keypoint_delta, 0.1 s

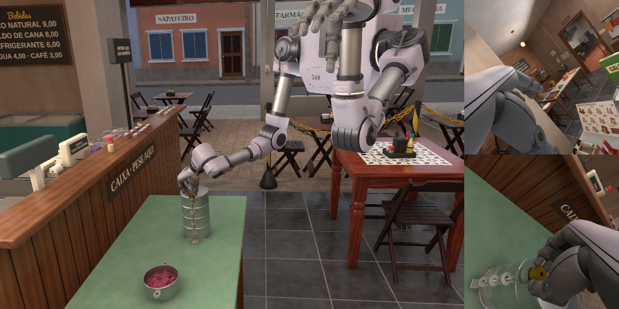R -186 577 1260, 15 95 27, -90 1 44, 21, tips 16 29 124, 22 64 125, 5 65 125, -12 42 56, -28 40 51. L 151 13 627, -41 82 -40, 62 57 54, 96, tips 15 12 123, 26 -105 124, 5 -106 125, -16 -106 122, -40 -102 103. Base. Camera 1601, -1 31 95, 100 3 0

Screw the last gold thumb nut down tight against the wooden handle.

R518500497476500524459500492t500500499i500501500m500501500r500499500l500500500 L500500500500500500500500500 B500500500
